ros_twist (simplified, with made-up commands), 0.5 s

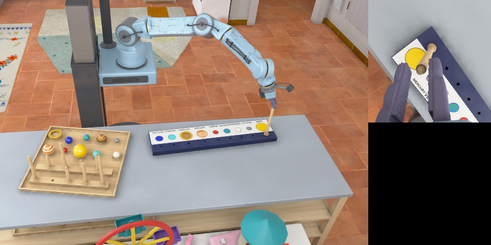R 670 -483 210, 40 -17 -90, -36 -93 1, 22. Camera 27 -1695 1199, 15 75 -65, 99 -15 5

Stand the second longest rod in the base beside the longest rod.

twist: {linear: {x: -0.187, y: -0.051, z: 0.062}, angular: {x: -0.01, y: 0.00, z: -0.08}}
gripper: {position: 0.028}
